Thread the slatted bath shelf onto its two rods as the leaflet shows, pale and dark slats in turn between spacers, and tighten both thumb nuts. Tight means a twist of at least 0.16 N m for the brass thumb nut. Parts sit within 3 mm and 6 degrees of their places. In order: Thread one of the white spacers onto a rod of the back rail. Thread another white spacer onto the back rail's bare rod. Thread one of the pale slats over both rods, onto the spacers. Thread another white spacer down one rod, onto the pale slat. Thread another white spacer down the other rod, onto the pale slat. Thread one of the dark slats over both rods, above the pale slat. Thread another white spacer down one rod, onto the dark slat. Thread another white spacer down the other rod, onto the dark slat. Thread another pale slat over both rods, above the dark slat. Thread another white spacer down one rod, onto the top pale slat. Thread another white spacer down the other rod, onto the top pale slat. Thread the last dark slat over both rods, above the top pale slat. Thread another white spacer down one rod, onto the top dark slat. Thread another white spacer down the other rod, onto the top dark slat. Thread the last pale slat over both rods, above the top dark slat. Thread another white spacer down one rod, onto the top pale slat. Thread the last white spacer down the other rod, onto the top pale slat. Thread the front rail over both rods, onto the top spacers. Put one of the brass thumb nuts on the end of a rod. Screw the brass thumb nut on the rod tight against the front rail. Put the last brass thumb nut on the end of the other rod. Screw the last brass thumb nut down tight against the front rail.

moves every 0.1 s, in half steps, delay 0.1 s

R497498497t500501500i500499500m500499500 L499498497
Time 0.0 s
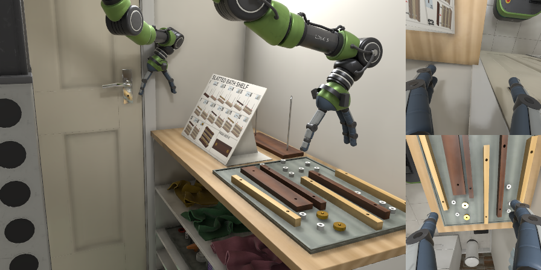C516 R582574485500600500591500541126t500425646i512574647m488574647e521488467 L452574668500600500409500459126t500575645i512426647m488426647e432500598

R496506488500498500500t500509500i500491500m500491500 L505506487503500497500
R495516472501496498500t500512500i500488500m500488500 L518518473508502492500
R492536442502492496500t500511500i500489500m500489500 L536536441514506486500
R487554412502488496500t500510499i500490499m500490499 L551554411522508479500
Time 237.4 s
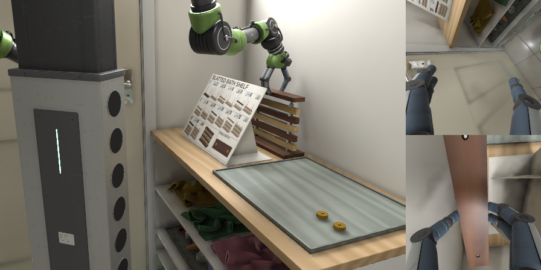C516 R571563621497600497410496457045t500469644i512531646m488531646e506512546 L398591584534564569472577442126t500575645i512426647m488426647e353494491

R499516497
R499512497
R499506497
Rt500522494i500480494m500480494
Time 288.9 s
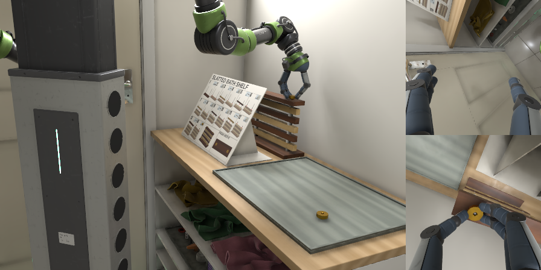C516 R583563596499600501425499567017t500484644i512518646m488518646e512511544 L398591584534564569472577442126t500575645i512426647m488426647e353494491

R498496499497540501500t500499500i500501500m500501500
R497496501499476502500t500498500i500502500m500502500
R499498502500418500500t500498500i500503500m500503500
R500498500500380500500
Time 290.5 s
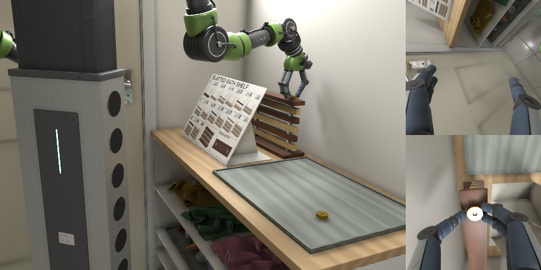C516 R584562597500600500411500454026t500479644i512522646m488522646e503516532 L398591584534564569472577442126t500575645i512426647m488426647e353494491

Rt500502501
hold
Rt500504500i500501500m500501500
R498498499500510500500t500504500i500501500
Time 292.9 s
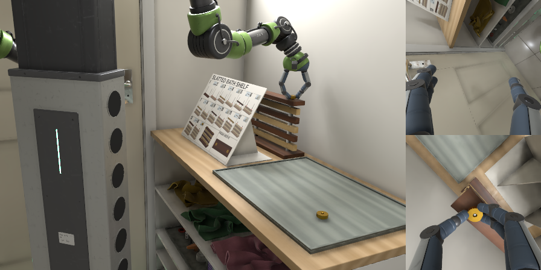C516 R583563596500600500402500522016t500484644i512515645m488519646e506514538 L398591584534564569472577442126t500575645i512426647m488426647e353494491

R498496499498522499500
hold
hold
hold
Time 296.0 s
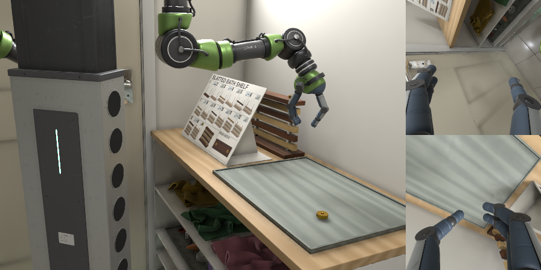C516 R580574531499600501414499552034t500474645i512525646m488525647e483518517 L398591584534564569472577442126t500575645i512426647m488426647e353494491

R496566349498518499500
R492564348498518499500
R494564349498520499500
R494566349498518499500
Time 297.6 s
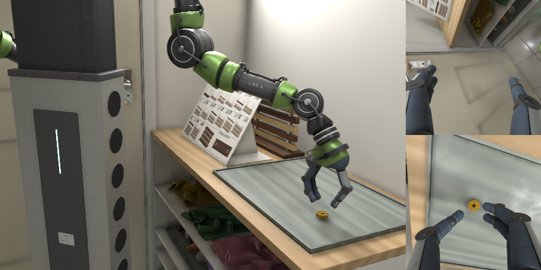C516 R578605469500600500430500571034t500474645i512525646m488525647e493518514 L398591584534564569472577442126t500575645i512426647m488426647e353494491

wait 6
R501500503
hold
hold
hold
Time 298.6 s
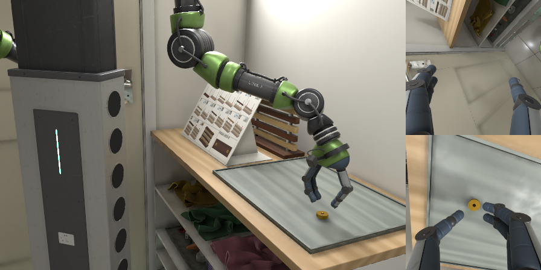C516 R579605469500600500430500571034t500474645i512525646m488525647e493518514 L398591584534564569472577442126t500575645i512426647m488426647e353494491

R500520500
R500540500501502498500
R497550501
R497546501t500504500i500496500m500495499
R499532502m500494499
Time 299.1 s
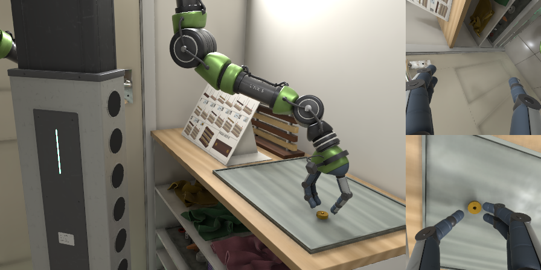C516 R579610469500600501431500572034t500474645i512525646m488525647e495518513 L398591584534564569472577442126t500575645i512426647m488426647e353494491

R500516500498500499500t500505500i500496500m500495500
Rt500505500i500496500m500496500
Rt500504500i500496500m500496500
Rt500505500i500496500m500495500
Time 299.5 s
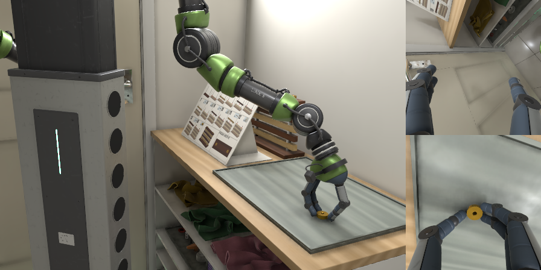C516 R579614469500600500431500572024t500479645i512521646m488520647e497518513 L398591584534564569472577442126t500575645i512426647m488426647e353494491

Rt500501500i500499500m500499500
Rt500504498i500497499m500498499
R498496504t500507497i500495498m500495498
R497472514500496500500t500509497i500494498m500494498
R495444534500492500500i500493498m500494498
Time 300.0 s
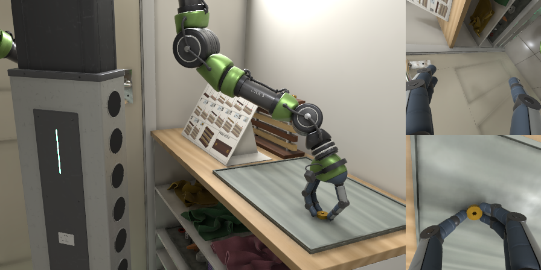C516 R579614469500600500431500572021t500481645i512520647m488518647e497518513 L398591584534564569472577442126t500575645i512426647m488426647e353494491

R492426573500482500500m500494498
R489422612501474503500
R486424638501466503500
R487426648501464503500
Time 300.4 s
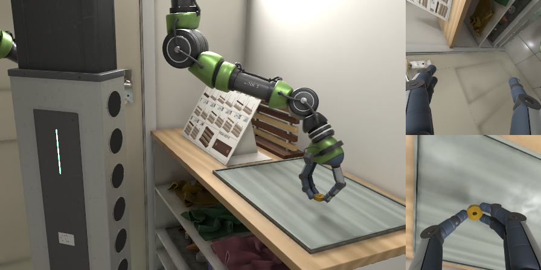C516 R578604479500600500425500566019t500482645i512520646m488518646e488518517 L398591584534564569472577442126t500575645i512426647m488426647e353494491

R488428651501462503500
R490428652503462504500
R493428651504462502500
R494428652504462502500
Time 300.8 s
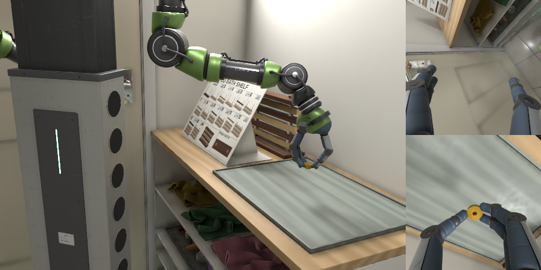C516 R576591504499600499412499548019t500482645i512520646m488518646e477518518 L398591584534564569472577442126t500575645i512426647m488426647e353494491

R497428651504462502500
R499426652503462504500
R504424651503460504500
R509422651503458504500
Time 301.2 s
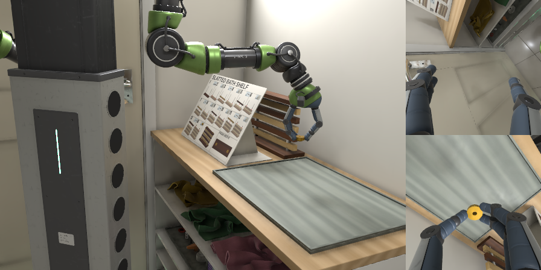C516 R575579529498600499404498528019t500482645i512520646m488518646e476518515 L398591584534564569472577442126t500575645i512426647m488426647e353494491

R511424652503456504500
R508426652503454504500
R500434655502454501500
R491442659502452501500
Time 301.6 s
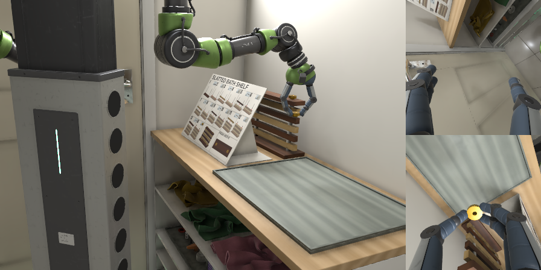C516 R577566554497600498400497503019t500482645i512520646m488518646e485518517 L398591584534564569472577442126t500575645i512426647m488426647e353494491

R481454660503452499500
R474462664503452499500
R468470663503454499500
R464476662503454499500
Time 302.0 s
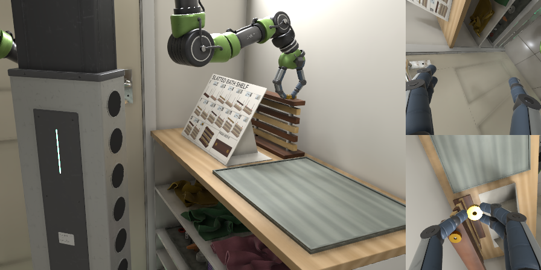C516 R574558581497600498403497475019t500482645i512520646m488518646e494518524 L398591584534564569472577442126t500575645i512426647m488426647e353494491

R461480663503456499500
R458484664503458499500
R456488663503458499500
R454490659504460500500
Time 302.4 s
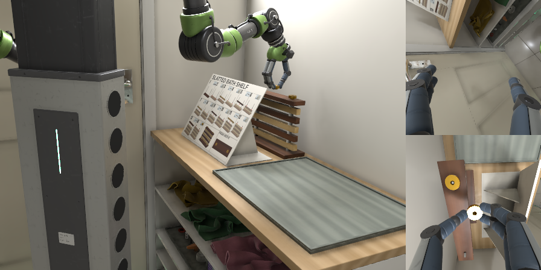C516 R568555609499600498413498451019t500482645i512520647m488518646e501516536 L398591584534564569472577442126t500575645i512426647m488426647e353494491

R455494653505462498500
R458496639505466498500
R467498610503472499500
R478498574503480499500
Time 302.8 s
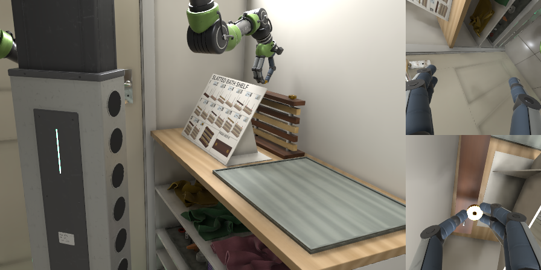C516 R561554635500600499426499433019t500482645i512520647m488518646e505511550 L398591584534564569472577442126t500575645i512426647m488426647e353494491

R487498545
R491498525503494499500
R493498517502496501500
R494498515502496501500
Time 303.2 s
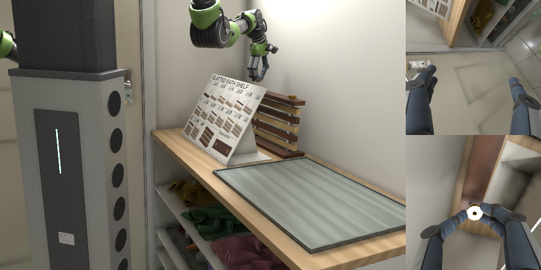C516 R558554646500600499432500426019t500482645i512520647m488517646e506508557 L398591584534564569472577442126t500575645i512426647m488426647e353494491

hold
hold
hold
hold
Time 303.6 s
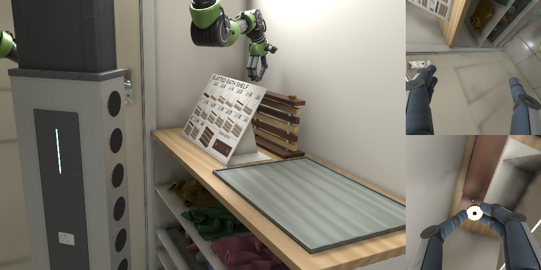C516 R557554648500600500434500425019t500482645i512520647m488517646e507507558 L398591584534564569472577442126t500575645i512426647m488426647e353494491

hold
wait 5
R497496496
hold
hold
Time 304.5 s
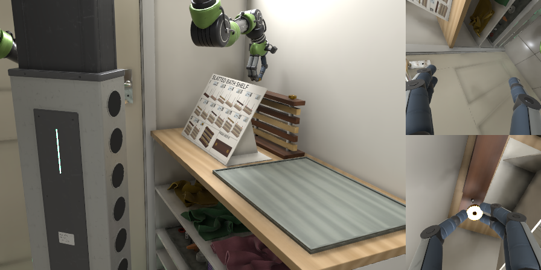C516 R557554648500600500434500425019t500482645i512520647m488517646e507507558 L398591584534564569472577442126t500575645i512426647m488426647e353494491

R499498497t500506498i500492497
hold
hold
R505510496
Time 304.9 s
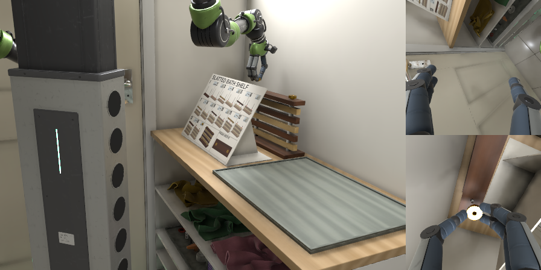C516 R557554648500600500434500425019t500482645i512519646m488517646e507507558 L398591584534564569472577442126t500575645i512426647m488426647e353494491

R510520494500502500500
R510526494
R507524495
R505522496
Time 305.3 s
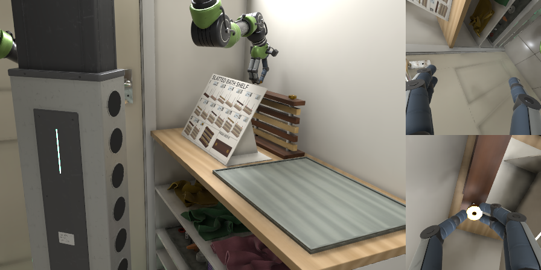C516 R559557647500600500433500426019t500482645i512519646m488517646e507507558 L398591584534564569472577442126t500575645i512426647m488426647e353494491

R502520496
R499516497
R499514497
hold
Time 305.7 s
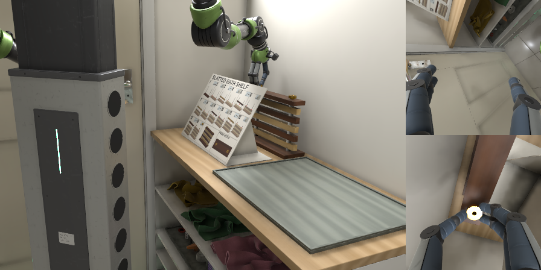C516 R559561647500600500433500426019t500482645i512519646m488517646e507507557 L398591584534564569472577442126t500575645i512426647m488426647e353494491

hold
hold
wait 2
R499500497501502498500t500513495i500489496m500490497
R500500496501510498500t500521491i500483494m500484494
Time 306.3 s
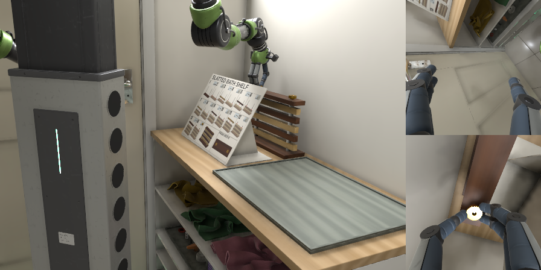C516 R559562647500600500433500426019t500482645i512519646m488517646e507507557 L398591584534564569472577442126t500575645i512426647m488426647e353494491

R500500496500548500500t500522490i500482493
R501500494500592500500
R501500494500624500500t500521491i500483494
R501500494501638498500t500520491i500484494
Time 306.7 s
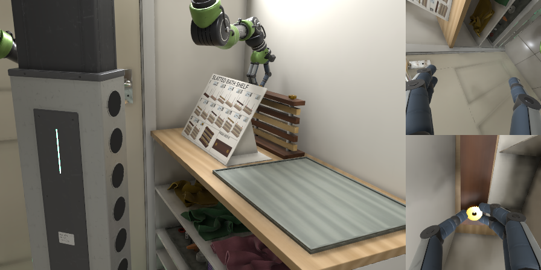C516 R559562647499600500413499451017t500482645i512518646m488516646e507506559 L398591584534564569472577442126t500575645i512426647m488426647e353494491

R501500494499642497500
R501500494499644497500
R498500495498642499500
R498500495496636498500t500515494i500487496m500489496
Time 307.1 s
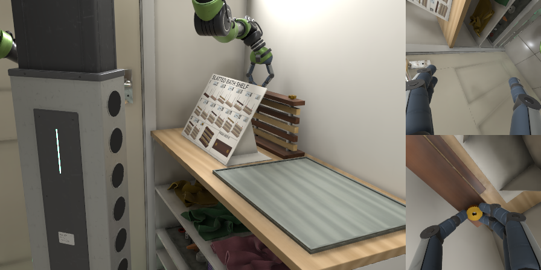C516 R559562646500600501405499531017t500483644i512518646m488516646e509499570 L398591584534564569472577442126t500575645i512426647m488426647e353494491

R498498495496602500500t500505498i500496499m500496499
R498498495496564500500t500499500i500501500m500501500
R498498495498530499500t500498500i500502500m500502500
R498498495500512500500t500497500i500503500m500503500
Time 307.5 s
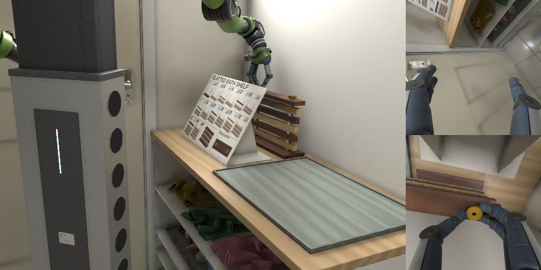C516 R559562646500600500436500577021t500481645i512519646m488517646e514487582 L398591584534564569472577442126t500575645i512426647m488426647e353494491

hold
R497498496i500502500m500502500
Ri500501500
Ri500499500
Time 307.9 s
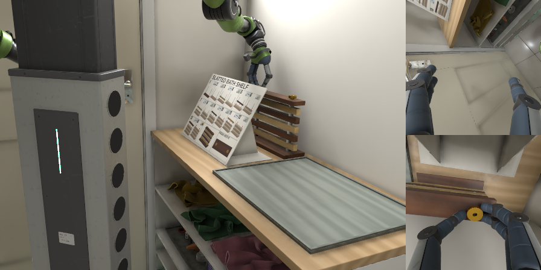C516 R559562646500600500438500579026t500478645i512522646m488521646e515486582 L398591584534564569472577442126t500575645i512426647m488426647e353494491

R498500499i500499500m500499499
R498502499
R499502497500476500500
R499502497500432500500
R499500497500390500500
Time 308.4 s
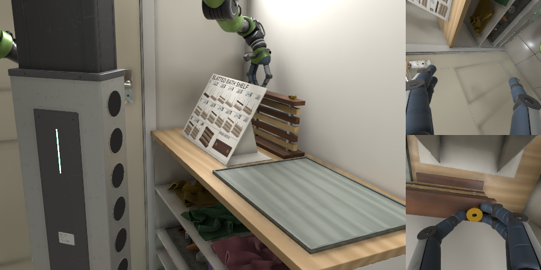C516 R559562646500600500436500577026t500478645i512521646m488520646e514487582 L398591584534564569472577442126t500575645i512426647m488426647e353494491

R501498498500368500500m500502500
R501496498501360498500t500498501i500501501m500502501
R500498500501358498500m500502501
R500498500503358499500i500501500
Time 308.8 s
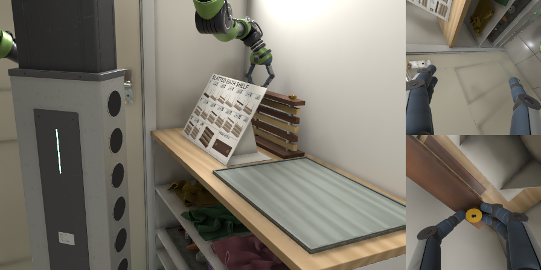C516 R559563646499600499402499518027t500478645i512522646m488521646e509499570 L398591584534564569472577442126t500575645i512426647m488426647e353494491

R500498500503360499500t500499500i500501500m500501500
R502496501504380497500t500505500i500495500m500496500
R502496501504416497500
R503498499504478497500i500495500m500496500
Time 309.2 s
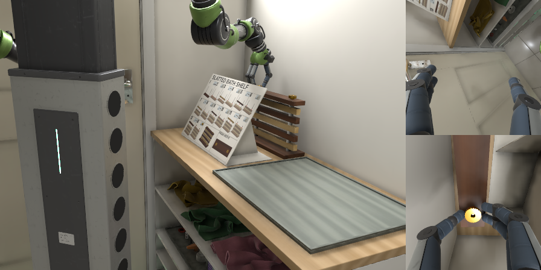C516 R559563646499600499419499442028t500477645i512522647m488522646e507506559 L398591584534564569472577442126t500575645i512426647m488426647e353494491

R499500497502550501500t500501500i500499500m500499500
R497500496502602501500t500510496i500493497m500493498
R499498497500630500500t500519492i500486495m500486495
R499498497501640498500t500524488i500483493m500483493
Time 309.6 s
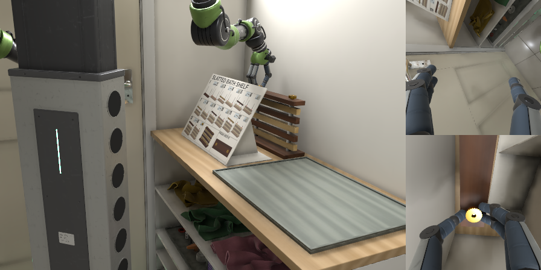C516 R559563646499600500413499451021t500480646i512518646m488519646e507506560 L398591584534564569472577442126t500575645i512426647m488426647e353494491

R500496496499642497500t500522490
R499496497499644497500t500522490i500483494m500484494
R497494496497644496500t500523489i500482493m500483493
R497494496496622498500t500512496i500491497m500491497
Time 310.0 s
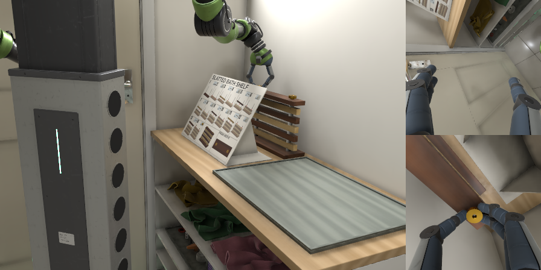C516 R559563646499600501404499529017t500482644i512516646m488517646e509498572 L398591584534564569472577442126t500575645i512426647m488426647e353494491

R498494495496586498500t500500499i500499500m500500501
R499494497498522499500t500499500i500502500m500502500
R501496498500452500500t500498500i500503500m500503500
R501496498500398500500t500498500i500503500
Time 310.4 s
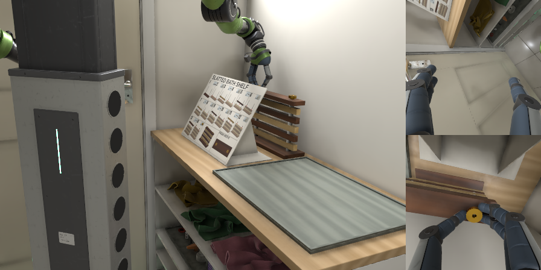C516 R559563646500600500433500574021t500480644i512518646m488519646e514488581 L398591584534564569472577442126t500575645i512426647m488426647e353494491

R499496497500372500500m500502500
R499498497499362497500
R501498498501360498500
R500498500501358498500
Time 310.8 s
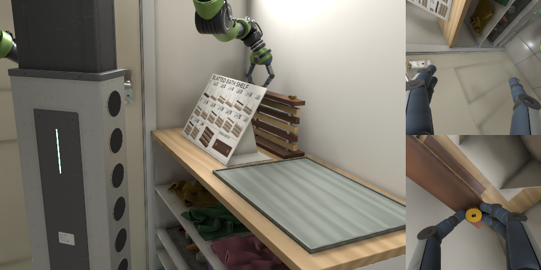C516 R559562646499600500402499518025t500478645i512520646m488521646e509499570 L398591584534564569472577442126t500575645i512426647m488426647e353494491

R500498500501358498500
R500498500504380497500t500503501i500496500m500496500
R502498501504416497500t500498501
R501498498503478499500
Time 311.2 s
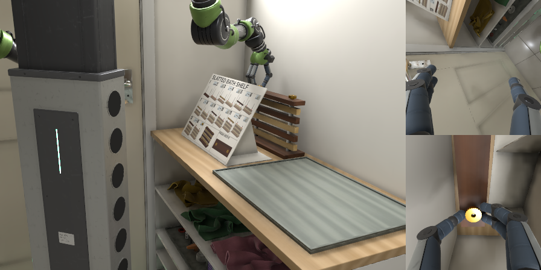C516 R559563646500600499419499442025t500478645i512520646m488521646e507506559 L398591584534564569472577442126t500575645i512426647m488426647e353494491

R499498497502548501500t500504498i500497499
R500498496500602500500t500517494i500488496m500489497
R499498497501630498500t500527488i500481492m500481492
R501498498499640497500t500528486i500480491m500479491
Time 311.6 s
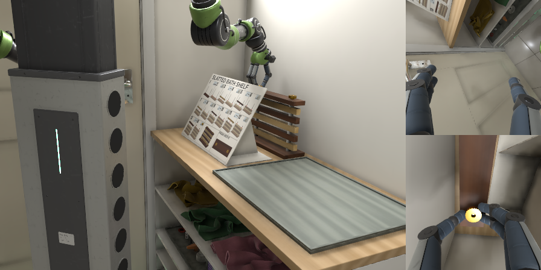C516 R559563646499600500413499450020t500480644i512516646m488517646e507506560 L398591584534564569472577442126t500575645i512426647m488426647e353494491

R500498496499642497500i500480491
R498496495499644497500t500526487
R498496495499644497500t500526488
R498496495496622498500t500513495i500490496m500489496
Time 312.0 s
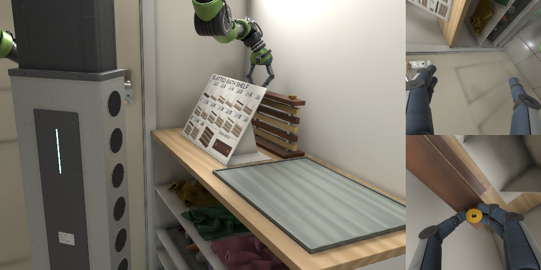C516 R559563646499600501404499530017t500482643i512515645m488516646e509498572 L398591584534564569472577442126t500575645i512426647m488426647e353494491

R500496496496584498500t500501500i500500501m500499500
R500496496498522499500t500499500i500501500m500501500
R501496498500452500500t500497500i500502500m500502500
R501498498500398500500i500502499
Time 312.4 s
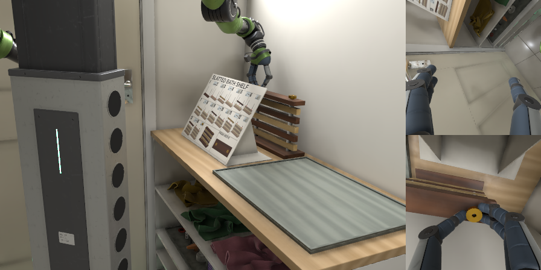C516 R559563646500600500433500575020t500480644i512517646m488518646e514488581 L398591584534564569472577442126t500575645i512426647m488426647e353494491

R501498498500370500500m500501500
R499498497499360497500m500501500
R501498498501358498500
R500498500501358498500i500503500m500503500
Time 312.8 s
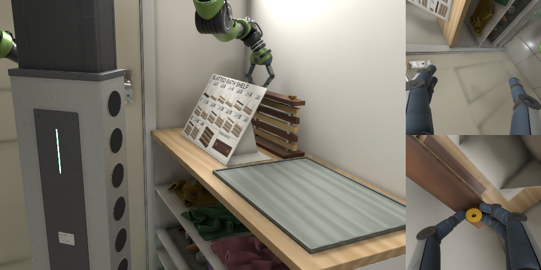C516 R559563646499600500402499518024t500478644i512519645m488519646e509499570 L398591584534564569472577442126t500575645i512426647m488426647e353494491

R500498500503358499500
R500496500504380497500t500497501i500498501m500496500
R502496501504416497500i500498501m500496500
R500496500504480497500t500497501i500497501
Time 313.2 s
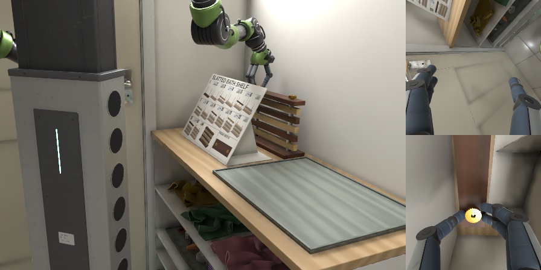C516 R559563646499600499419499442027t500477644i512521646m488521646e507506559 L398591584534564569472577442126t500575645i512426647m488426647e353494491

R499498497502548501500i500501500m500501500
R499498497502602501500t500507498i500496498m500495498
R501498498500630500500t500518494i500488496m500487496
R501498498499640497500t500527488i500480492m500480492
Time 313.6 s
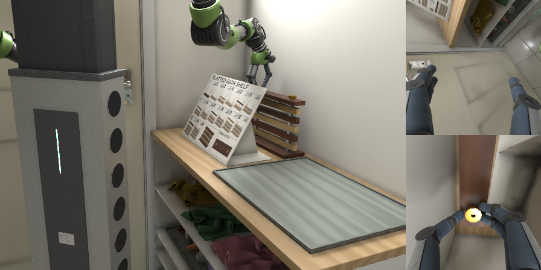C516 R559563646499600500413499451026t500476645i512519646m488518646e507506560 L398591584534564569472577442126t500575645i512426647m488426647e353494491

R502496496499642497500t500525488i500481492m500479491
R500496496499642497500t500525488i500480492m500478491
R500496496499642497500t500524489
R500494496496622498500t500513495i500490496m500489496
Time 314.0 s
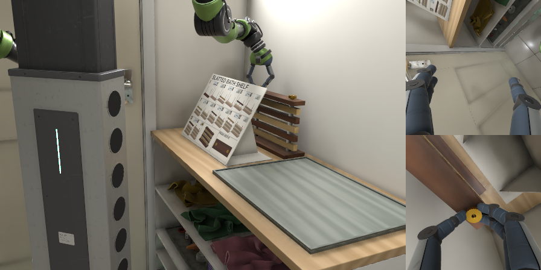C516 R559563646499600501405499530017t500481643i512515645m488516645e509498572 L398591584534564569472577442126t500575645i512426647m488426647e353494491

R500494496496584498500t500501500i500501500m500501500
R500496496496522498500t500499500i500502500m500502500
R502496496498452499500t500498500
R499498497499398502500
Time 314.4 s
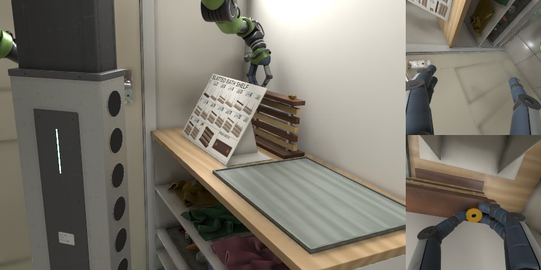C516 R559563646501600500433500574021t500480643i512517645m488518646e514488581 L398591584534564569472577442126t500575645i512426647m488426647e353494491

R499498497499370502500
R499498497500362500500
R501498498501358498500
R501498498501358498500
